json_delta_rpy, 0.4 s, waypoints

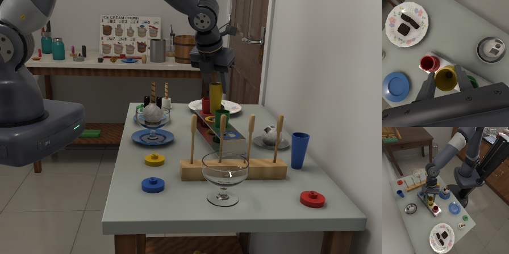R 496 306 149, 12 43 -90, 96 -27 0, 40. Camera 702 -731 395, -25 91 -33, 96 27 4

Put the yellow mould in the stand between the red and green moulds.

{"arm": {"position": {"x": -0.6, "y": 0.3, "z": -6.8}, "rotation": {"roll": -0.2, "pitch": 0.0, "yaw": 0.0}, "grip": 0.31}}
